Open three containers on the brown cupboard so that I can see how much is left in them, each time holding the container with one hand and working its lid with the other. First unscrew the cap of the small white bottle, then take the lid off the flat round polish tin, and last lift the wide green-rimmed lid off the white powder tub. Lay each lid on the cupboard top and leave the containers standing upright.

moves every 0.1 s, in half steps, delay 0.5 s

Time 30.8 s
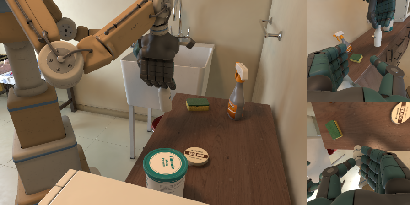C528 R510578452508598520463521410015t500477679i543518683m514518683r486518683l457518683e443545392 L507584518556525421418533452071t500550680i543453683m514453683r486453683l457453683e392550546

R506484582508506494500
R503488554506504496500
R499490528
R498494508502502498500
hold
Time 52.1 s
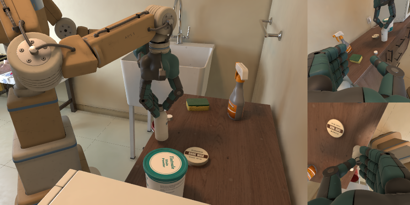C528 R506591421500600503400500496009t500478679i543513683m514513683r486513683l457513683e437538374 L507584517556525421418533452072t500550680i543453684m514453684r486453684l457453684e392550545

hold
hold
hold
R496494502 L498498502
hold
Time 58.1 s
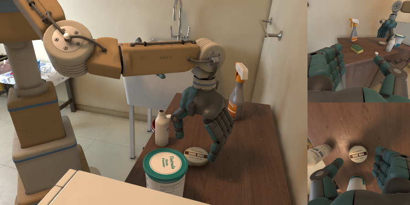C528 R535607397500600500583500444099t500436680i543561684m514561684r486561684l457561684e453532381 L501599531571517431433486427097t500563680i543440684m514440684r486440684l457440684e384553548

R496512504t500503500i500498500m500498500r500498500l500498500
R494526506t500502500i500500499m500500499r500500499l500500499
R496538506t500509500i500497500m500497500r500497500l500497500
R496542506t500503500i500496500m500496500r500496500l500496500
R496538504t500507500
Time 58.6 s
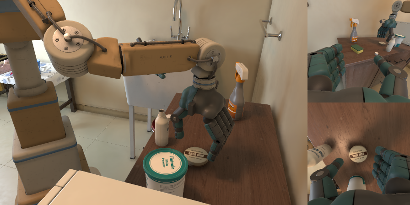C528 R535607397500600500583500444099t500436680i543561684m514561684r486561684l457561684e453532381 L501599531571517431433486427097t500563680i543440684m514440684r486440684l457440684e384553549

R496526500500500498500t500499500i500498500m500498500r500498500l500498500
R496518500
R496510500
R496504502
hold
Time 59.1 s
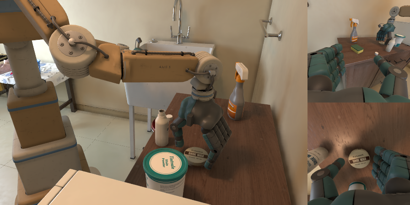C528 R535617399499600500583500444091t500441680i543558684m514558684r486558684l457558684e453535386 L501599531571517431433486427097t500563680i543440684m514440684r486440684l457440684e384553549

hold
R498496500
hold
hold
hold
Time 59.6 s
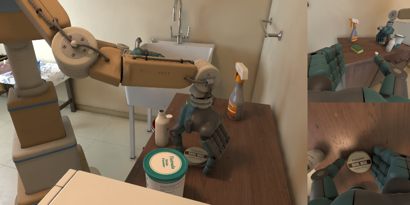C528 R535622398500600500583500444091t500441681i543557684m514557684r486557684l457557684e453536388 L501599531571517431433486427097t500563680i543440684m514440684r486440684l457440684e384553548

R496496502
R496498502
R496500500
R496502500
R496496500
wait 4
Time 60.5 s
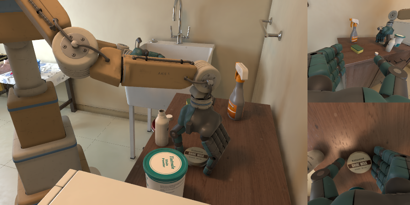C528 R535622399500600500583500444091t500440680i543557684m514557684r486557684l457557684e454536389 L501599531571517431433486427097t500563680i543440684m514440684r486440684l457440684e384553548

hold
R498494500t500503500i500497500m500497500r500497500l500497500
Rt500509500i500491500m500491500r500491500l500491500
R500494500t500512500i500488500m500488500r500488500l500488500
R500492502t500512500i500488500m500488500r500488500l500488500
Rt500512500i500488500m500488500r500488500l500488500
Rt500505500i500499500m500499500r500499500l500499500
Rt500518497i500495499m500496499r500496499l500495499
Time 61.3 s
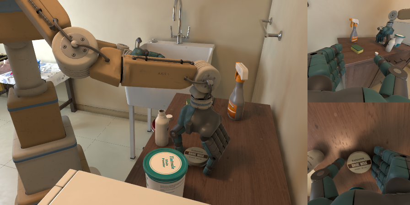C528 R535622398500600500583500444090t500440680i543556684m514556684r486556684l457556684e453536388 L501599531571517431433486427097t500563680i543440684m514440684r486440684l457440684e384553548

Rt500531493i500490498m500491498r500491498l500490498
Rt500533492i500487498m500488498r500488498l500487498
Rt500533492i500485497m500485497r500484497l500485497
Rm500484497
R496486500
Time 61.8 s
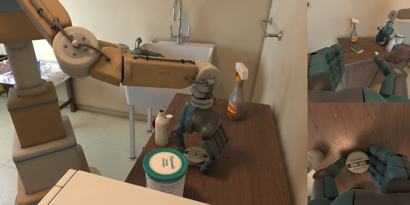C528 R535622398500600500583500444073t500447681i543546684m514546684r486546684l457546684e454536389 L501599531571517431433486427097t500563680i543440684m514440684r486440684l457440684e384553548

R496476504
R498462516500502500500
R497452534500506500500
R499448562500508500500
R498454588500508500500
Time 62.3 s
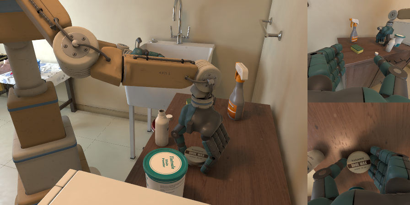C528 R535622398500600500583500444070t500451680i543546684m514546684r486546684l457546684e454536389 L501599531571517431433486427097t500563680i543440684m514440684r486440684l457440684e384553548

R498460604500508500500
R494466612500508500500
R492468612500506500500
R490472612500504500500
R488474610502504500500
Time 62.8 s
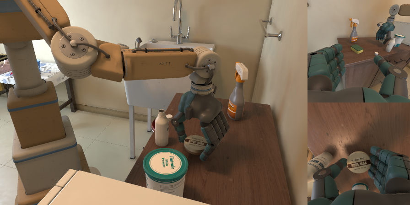C528 R535611408500600500581500441070t500451680i543546684m514546684r486546684l457546684e454537390 L501599531571517431433486427097t500563680i543440684m514440684r486440684l457440684e384553549

R486474612502504500500
R486474612500504502500
R484476612500504502500
R482476612502504500500
R478478612502504500500
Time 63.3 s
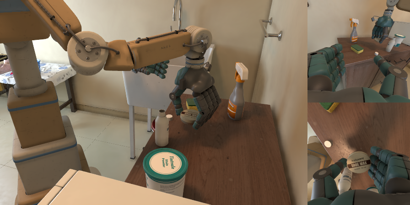C528 R535604435501600499577499436070t500451680i543546684m514546684r486546684l457546684e456541405 L501599531571517431433486427097t500563680i543440684m514440684r486440684l457440684e384553548

R476478612500504500500
R474478610500504500500
R474478610502504500500
R472478610502504498500
R470480603500504498500
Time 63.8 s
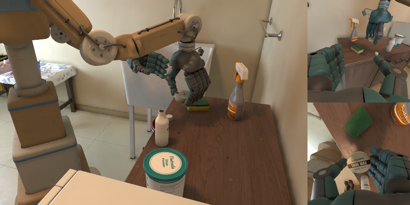C528 R531599466500600500574500433070t500451680i543546684m514546684r486546684l457546684e457543427 L501599531571517431433486427097t500563680i543440684m514440684r486440684l457440684e384553548

R468482593500504500500
R475484570
R483488544
R492494518
R496496504
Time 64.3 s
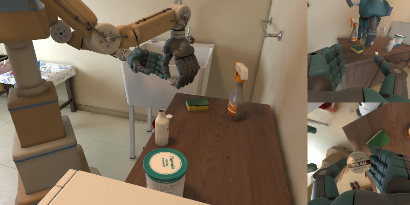C528 R525594496500600500572500430069t500451680i543546684m514546684r486546684l457546684e456540449 L501599531571517431433486427097t500563680i543440684m514440684r486440684l457440684e384553548

hold
hold
hold
R498496498500502500500
hold
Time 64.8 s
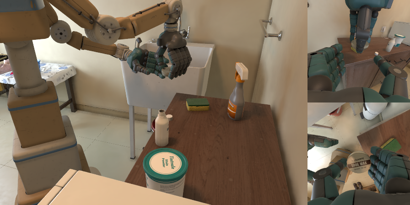C528 R520591513500600500570500429069t500451680i543546684m514546684r486546684l457546684e454535461 L501599531571517431433486427097t500563680i543440684m514440684r486440684l457440684e384553548

L502494492
L508492484
L518490474
L527490464
L533492459
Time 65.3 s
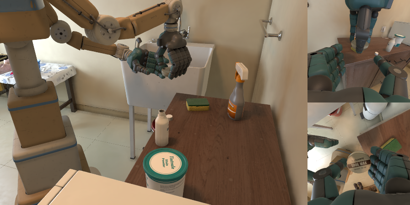C528 R520592513500600500570500428069t500451680i543546684m514546684r486546684l457546684e454535461 L501599531571517431433486427097t500563680i543440684m514440684r486440684l457440684e384553548

L535494457t500497500i500503500m500503500r500503500l500503500
L533494461t500491500i500508500m500508500r500508500l500508500
L527494466t500488500i500512500m500512500r500512500l500512500
L516494476t500488500i500512500m500512500r500512500l500512500
L508494486t500488500i500512500m500512500r500512500l500512500
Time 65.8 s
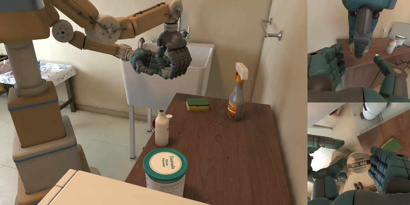C528 R520592513500600500570500428069t500451680i543546684m514546684r486546684l457546684e454535461 L508598524570517431433486428097t500563680i543440684m514440684r486440684l457440684e389551545

L502494492t500488500i500511500m500499500r500511500l500511500
L500494492t500495500i500501500m500501500r500501500l500501500
Lt500483497i500505499m500505499r500505499l500505499
Lt500472493i500510498m500510498r500510498l500510498
Lt500470493i500512498m500512498r500511498l500511498
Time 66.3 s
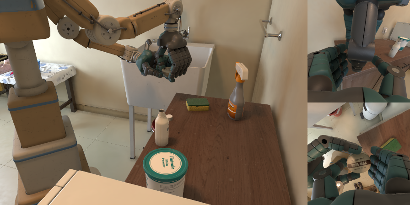C528 R520592512500600500570500428070t500451680i543546684m514546684r486546684l457546684e454535461 L515598517571517431433486427074t500552680i543452684m514452684r486452684l457452684e396548543

Lt500468492i500515497m500516497r500515497l500515497
hold
Li500515498m500517498r500515498l500515498
Lt500478495i500511498m500512498r500511498l500511498
L496488496t500492499i500504500m500504500r500504500l500504500
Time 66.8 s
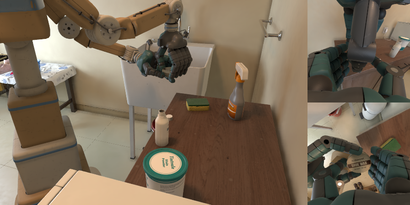C528 R520592512500600500569500428070t500451680i543546684m514546684r486546684l457546684e455535461 L515598516571517431433486427066t500547679i543455683m514455683r486455683l457455683e397547543

Lt500501500i500499500m500499500r500499500l500499500
Lt500501500i500498500m500498500r500498500l500498500
L500490494t500501500i500498500m500498500r500498500l500498500
L502488492t500502500i500498500m500498500r500498500l500498500
L502488492t500501501i500503500m500500501r500503500l500503500
L500488492i500505500r500505500l500505500
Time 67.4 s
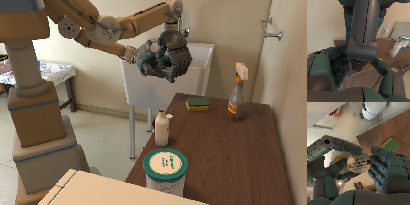C528 R520591512500600500570500428070t500451680i543546684m514546684r486546684l457546684e455535461 L515598516571518432433486427066t500546679i543455683m514455683r486455683l457455683e397547542

hold
Lt500500501i500505500m500499500r500505500l500505500
Li500505500r500505500l500505500
R494498502 Li500505500r500505500l500505500
Lt500499500i500505500r500505500l500505500
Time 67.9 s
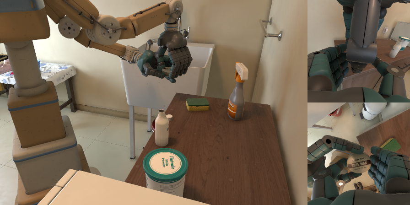C528 R520591512500600500570500428070t500451680i543546684m514546684r486546684l457546684e455535461 L516598516571518432433486427070t500549680i543454684m514454684r486454684l457454684e398547542

Lt500499500i500505500r500505500l500505500
Li500505500r500505500l500505500
hold
Lt500499500i500505500r500505500l500505500
hold
Lt500496499i500502499m500502499r500502499l500502499
Lt500484498i500507499m500507499r500507499l500507499
Lt500472494i500512498m500512498r500512498l500512498
Lt500468492i500515497m500515497r500515497l500515497
R494496502 Lt500469492i500516497m500516497r500516497l500516497
R494494502 Lm500517497
R494490502 Lt500470493m500516498
R494486502
R492482502
R492476502
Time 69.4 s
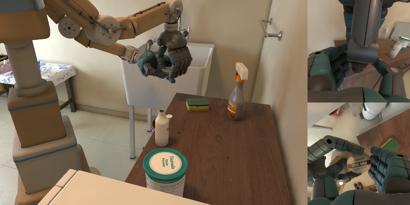C528 R520591512500600500570500428069t500451680i543546684m514546684r486546684l457546684e455535461 L516598516571518432433486427065t500547679i543456683m514456683r486456683l457456683e398547542

R492474500
R494474500
R494474500
R496480500
hold
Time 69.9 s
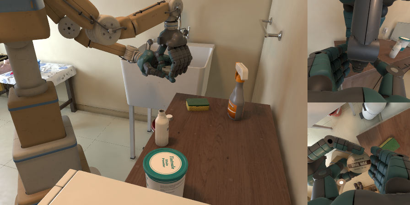C528 R520589512500600500570500428070t500451680i543546684m514546684r486546684l457546684e455535461 L516597515571517432433486427064t500547679i543457683m514457683r486457683l457457683e397547542

hold
hold
hold
hold
R496498498
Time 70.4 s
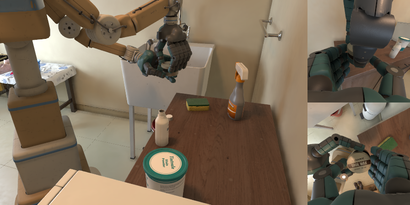C528 R519584512500600500570500428070t500451680i543546684m514546684r486546684l457546684e455535461 L516597515571517431433486427064t500547679i543457683m514457683r486457683l457457683e398547542

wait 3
R502488494
R508478484500498498500
R519472464498494498500
R529474441498494498500t500531494
R539484419498494498500
R542500403498494500500
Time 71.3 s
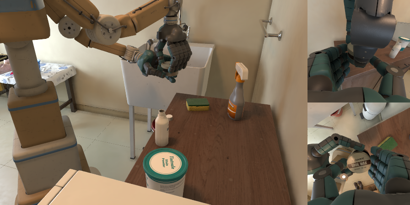C528 R519584512500600500570500428070t500451680i543546684m514546684r486546684l457546684e455535461 L516597515571517431433486427064t500547679i543457683m514457683r486457683l457457683e398547542

R542514395498494500500 L496494498
R540520397498494498500
R536524399498494498500
R534526399
R532530399498496498500
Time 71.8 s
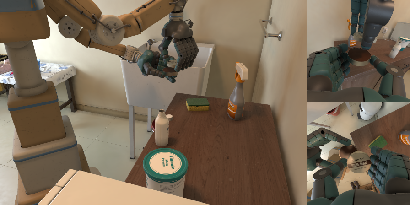C528 R526579500502600499573498431070t500451680i543546684m514546684r486546684l457546684e460535453 L516597515571517431433486427064t500547679i543457683m514457683r486457683l457457683e398547542

R532532399498496498500
R532534401498496498500
R532538401498496498500
R530540403498496498500
R528540402498494496500
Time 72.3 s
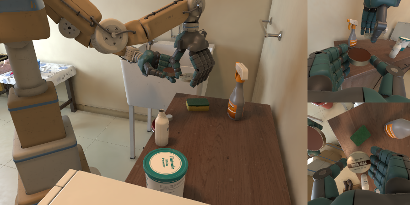C528 R538586471502600498576497435070t500451680i543546683m514546683r486546683l457546683e465536432 L516597515571517431433486427064t500547679i543457683m514457683r486457683l457457683e398547542

R524544404500494496500
R522548408500494496500
R517552420498494496500
R511554436496494496500
R505552460
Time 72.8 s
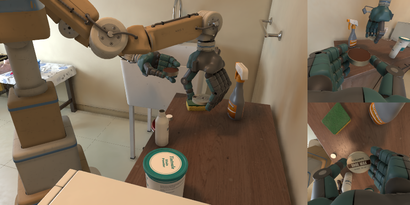C528 R549598441503600497579496439070t500451680i543546683m514546683r486546683l457546683e467533414 L516597515571517431433486427064t500547679i543457683m514457683r486457683l457457683e398547542

R500546480498496496500
R496532496
R494518502
R494508504
R494502502
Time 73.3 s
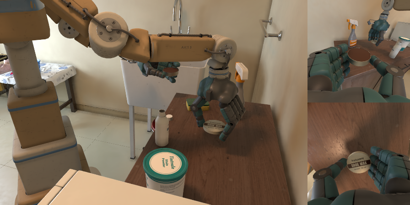C528 R554613419505600496582494444070t500451680i543546683m514546683r486546683l457546683e470529410 L516597515571517431433486427064t500547679i543457683m514457683r486457683l457457683e398547542

R494496502
hold
hold
Rt500516498i500492499m500492499r500492499l500492499
R492494502t500501500i500501500m500501500r500501500l500501500
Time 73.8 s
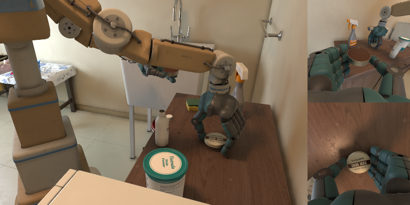C528 R555621417506600496583493445070t500451680i543546683m514546683r486546683l457546683e471528412 L516597515571517431433486427064t500547679i543457683m514457683r486457683l457457683e398547542

Rt500499500
Rt500499500i500501500m500502500r500502500l500501500
Rt500498500i500502500m500502500r500502500l500502500
R494492502t500498500i500502500m500503500r500503500l500502500
R494484502t500491500i500508500m500509500r500509500l500508500
R494472502t500488500i500509500m500510500r500511500l500509500
R492456506t500491500m500507500r500508500
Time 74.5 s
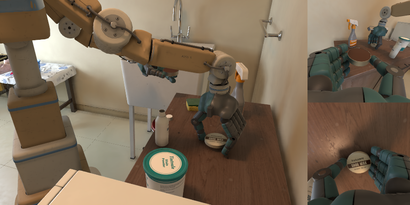C528 R555621417506600496583493445074t500449680i543548684m514548684r486548684l457548684e471528412 L516597515571517431433486427064t500547679i543457683m514457683r486457683l457457683e398546542

R490442514500502500500t500496500r500503500
R487428532
R485422550502504502500
R481424568502506504500
R479426580502506504500
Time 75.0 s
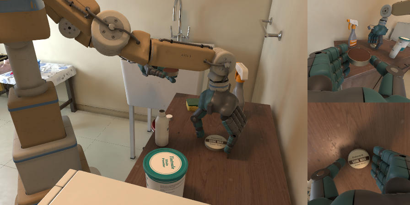C528 R555618418506600496583493445090t500441680i543557684m514557684r486557684l457557684e470529411 L516597515571517431433486427064t500547679i543457683m514457683r486457683l457457683e398547542

R476430590502506502500
R474436596502506502500
R472446600500506504500
R470454605502508504500
R468462607502508504500
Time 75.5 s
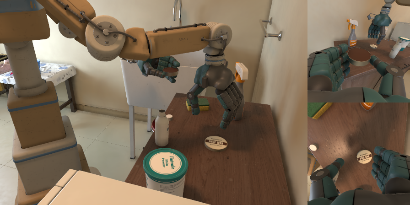C528 R551598432505600497581494441093t500439680i543558684m514558684r486558684l457558684e467532409 L516597515571517431433486427064t500547679i543457683m514457683r486457683l457457683e398546543

R464468607502506502500
R462476607502506502500
R458480605502506502500
R454480605502506502500
R450482603502506502500
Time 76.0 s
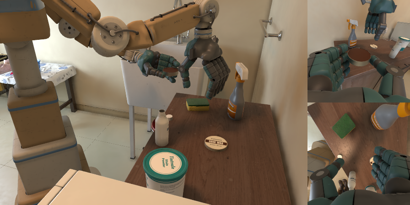C528 R544585460503600498577496436093t500439680i543558684m514558684r486558684l457558684e467534424 L516597515571517431433486427064t500547679i543457683m514457683r486457683l457457683e398546542

R448482603502506502500
R446482599502506502500
R448482587502504502500
R455482569502504502500
R469486545
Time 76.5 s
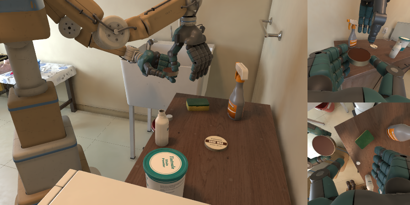C528 R533580488501600499573498432093t500439680i543558684m514558684r486558684l457558684e464535445 L516597515571517431433486427064t500547679i543457683m514457683r486457683l457457683e398547542

R484492524
R492496508
hold
hold
hold
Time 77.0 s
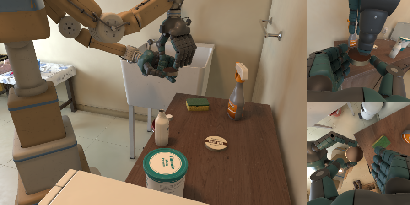C528 R522577509500600499570499428093t500439680i543558684m514558684r486558684l457558684e458534458 L516597515571517431433486427064t500547679i543457683m514457683r486457683l457457683e398547542

hold
R496504500
R494514502
R494530502
R496540502t500503500i500497500m500497500r500497500l500497500
R496542502t500509500i500492500m500492500r500492500l500492500
